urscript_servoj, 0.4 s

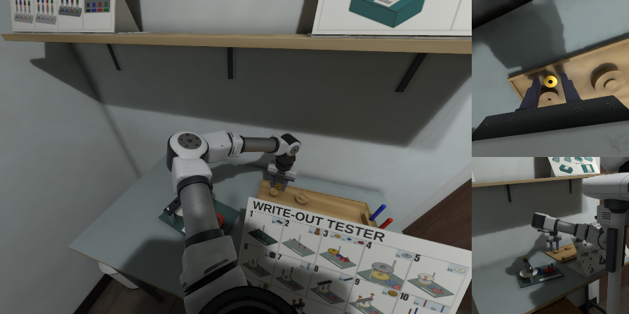R joints -37 105 104 98 77 75 -43, 760 -87 923, 0 0 -100, -23 -97 0, 40. Torso joints 672. Base. Camera 255 15 1475, 77 14 -63, 17 -98 0
servoj([-0.6504, 1.8279, 1.8178, 1.7032, 1.3419, 1.3033, -0.7551])
rq_move(163)
set_torso([0.672])
set_base([0.000, 0.000, 0.0000])

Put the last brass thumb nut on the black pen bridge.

rq_move(255)
